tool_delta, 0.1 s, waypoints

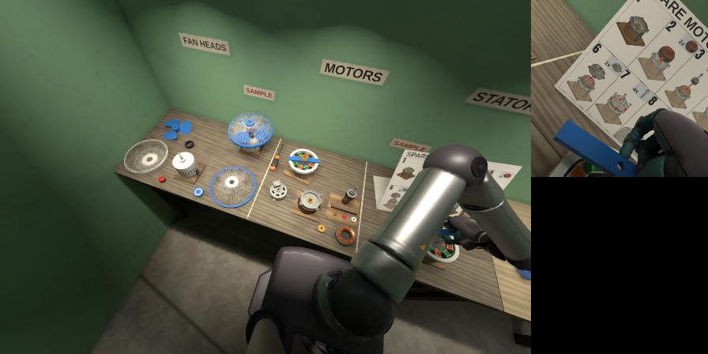R 662 739 203, 0 100 0, 6 0 100, 8, tips 17 31 106, 18 64 108, 6 45 63, -10 43 56, -22 42 50. Base. Camera 874, 0 85 52, 100 0 0

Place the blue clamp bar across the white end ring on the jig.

R475480526499500488492t501504498i500495498m500500500r500499500l501499501 B500500500
